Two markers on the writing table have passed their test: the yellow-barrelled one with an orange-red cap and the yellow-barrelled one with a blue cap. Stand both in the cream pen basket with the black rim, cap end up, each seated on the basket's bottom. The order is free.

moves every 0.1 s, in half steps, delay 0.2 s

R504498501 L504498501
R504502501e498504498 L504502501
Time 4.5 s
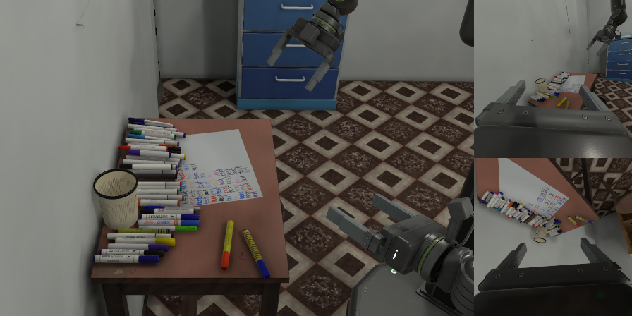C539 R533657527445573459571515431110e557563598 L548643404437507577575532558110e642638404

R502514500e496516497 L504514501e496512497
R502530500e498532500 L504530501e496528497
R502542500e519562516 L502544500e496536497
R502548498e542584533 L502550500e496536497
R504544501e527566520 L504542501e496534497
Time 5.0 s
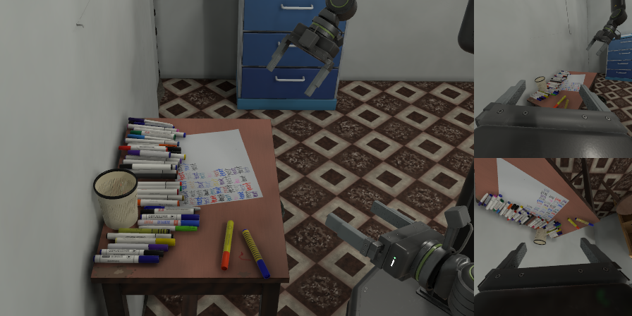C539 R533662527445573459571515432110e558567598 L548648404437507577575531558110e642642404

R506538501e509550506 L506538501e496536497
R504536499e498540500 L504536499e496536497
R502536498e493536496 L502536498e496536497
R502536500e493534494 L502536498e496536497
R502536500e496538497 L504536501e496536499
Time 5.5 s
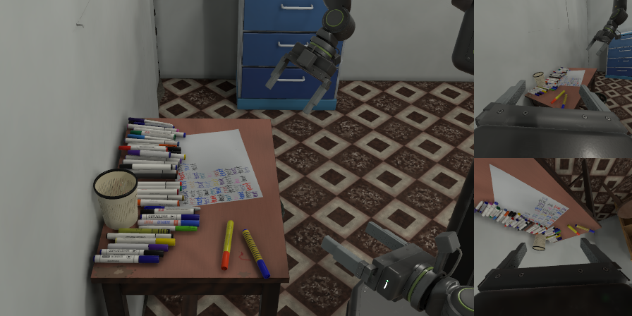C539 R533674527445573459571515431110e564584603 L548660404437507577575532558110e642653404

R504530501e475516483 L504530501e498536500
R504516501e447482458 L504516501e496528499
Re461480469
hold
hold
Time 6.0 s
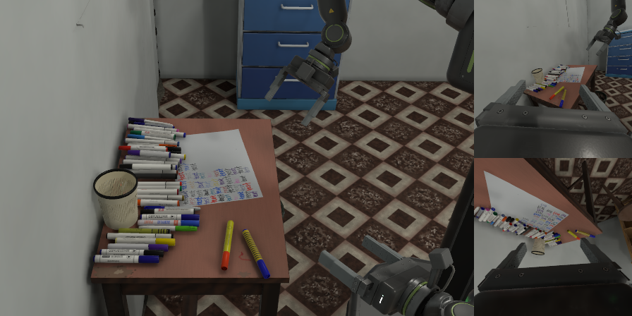C539 R533682527446573459572515432110e558588599 L548668404437507577575532558110e642663404

hold
R502498502
R498508491500504500500
R495518476496506499500
R499522467493506496500
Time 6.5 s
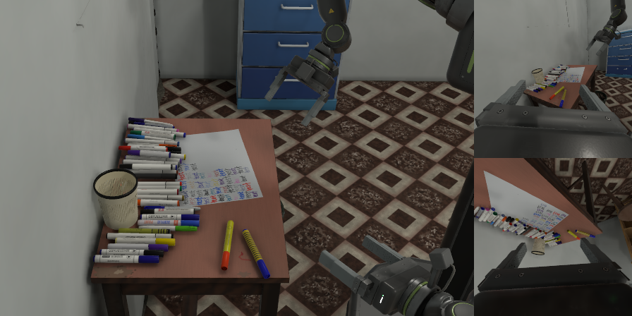C539 R533682527445573460571516431110e557588598 L548668404437507577575532558110e642663404

R494520450488518491500
R488518422477536483495 L502500500
R486514403472546476500
R486510401473548474482
R487508403473548472500
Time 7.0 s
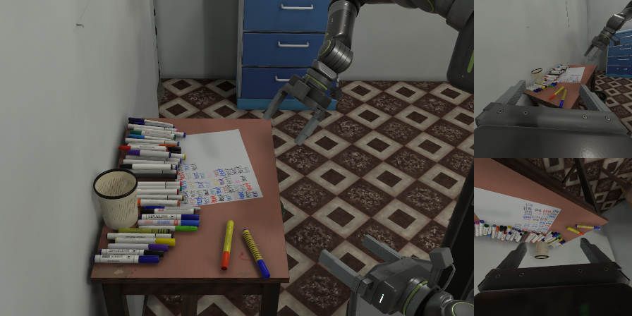C539 R530688512444573462555498416110e581632604 L548668404437507577575532558110e642663404

R489506408476550468469
R488506410478552469500
R488506412482552468484 L504498501
R489506414486552469500
R491508414488554469488
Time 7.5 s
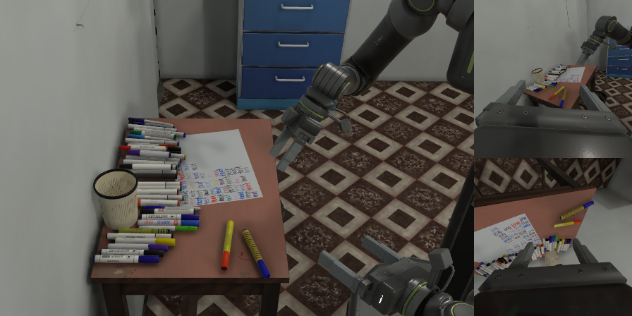C539 R526691485449581470505468405072e585676565 L548668404437507577575532558110e642663404

R491510416492554468500
R492508419496554469488
R492510421498556469500
R494514423502556470500
R493518427506556471500
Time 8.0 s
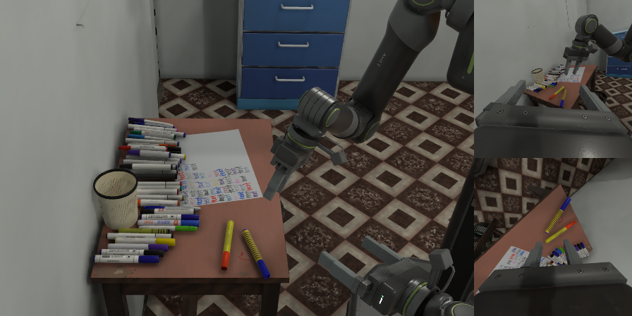C539 R523694462465593486448468420043e579684522 L548668403437507577575531558110e642663404

R494522429510554471500
R495530436512550474500
R496542442513546476497
R496546460512532484500
R500542480506516493500
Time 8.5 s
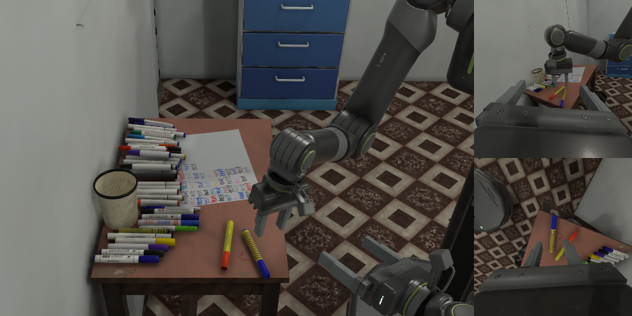C539 R520701442490599507410494456043e569674495 L548668403437507577575531558110e642663404

R501528494500506498500
R502510500
hold
hold
hold
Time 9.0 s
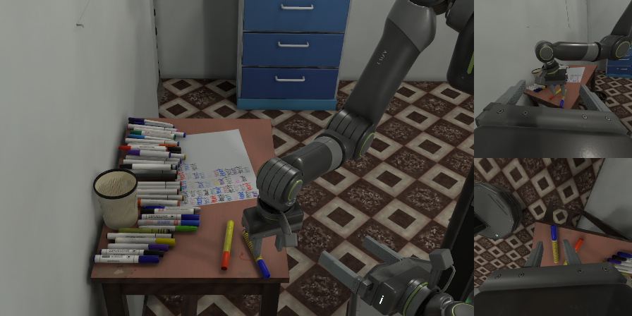C539 R520709437497599512406501467040e566669488 L548668404437507577575532558110e643664405

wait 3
R504496503
hold
hold
R502518500
R500538500
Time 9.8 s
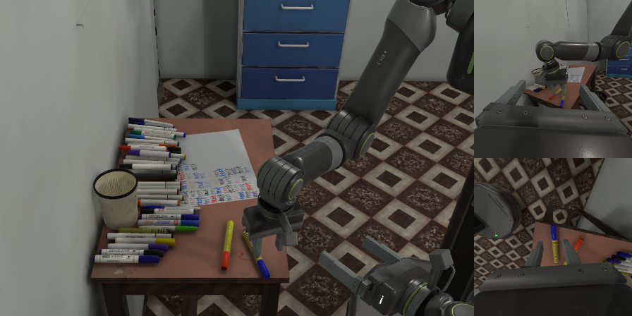C539 R520709438496599512406500467040e566670488 L548668403437507577575532558110e642664405

R500548502500502502500
R500550502
R502546502
R502536502
R502526502
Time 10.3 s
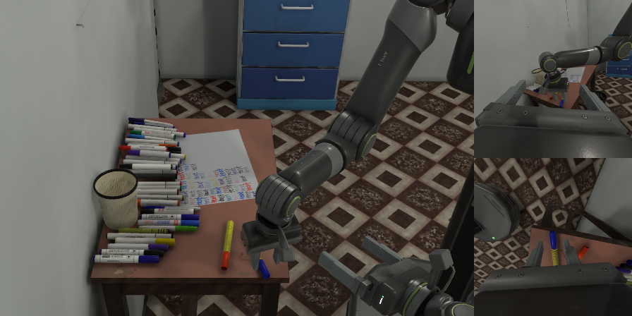C539 R519721438496599512405500468040e567671489 L548668403437507577575532558110e642664405

R502518502
hold
R502500500
R502498500500500500460
hold
